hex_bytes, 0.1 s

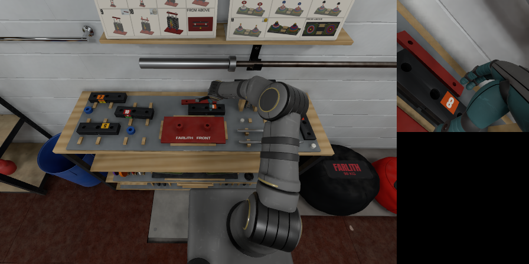R 62 680 614, 0 100 0, 1 0 100, 68, tips 13 -1 104, 18 79 105, 3 79 105. Base. Head 0 57. Camera 787, 0 84 54, 100 0 0

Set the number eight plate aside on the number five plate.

82284289C800800800297800800800800800800800800800800800800800800
